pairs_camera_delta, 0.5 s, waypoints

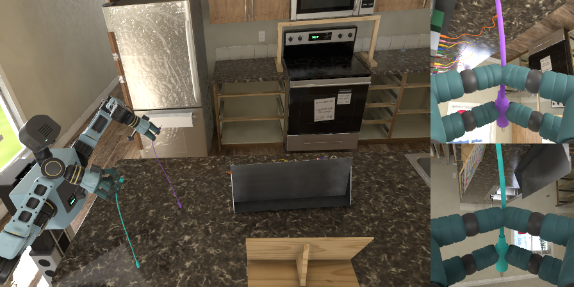R -313 149 1044, 84 33 43, -23 -51 83, 0, tips 19 -4 108, 19 6 108, -19 9 107, -19 -10 107. L -275 -42 1500, 66 41 64, -48 -42 77, 0, tips 19 4 107, 19 -6 107, -19 -10 106, -19 10 106. Base. Camera 1146, -8 -84 -54

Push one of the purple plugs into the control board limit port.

R: position x=+0 y=-1 z=+1 rotation rx=-0.1 ry=+0.1 rz=+0.1 grip=+1 thumb thumb_x=+0 thumb_y=+12 thumb_z=-11 index index_x=+0 index_y=-19 index_z=-20 middle middle_x=+0 middle_y=-18 middle_z=-16 ring ring_x=+0 ring_y=+18 ring_z=-16 | L: position x=-18 y=-101 z=-1 rotation rx=+6.4 ry=+23.5 rz=+1.2 thumb thumb_x=+0 thumb_y=-12 thumb_z=-11 index index_x=+0 index_y=+17 index_z=-16 middle middle_x=+0 middle_y=+16 middle_z=-14 ring ring_x=+0 ring_y=-16 ring_z=-14 | base forward=+0 left=+0 turn_left=+0.0
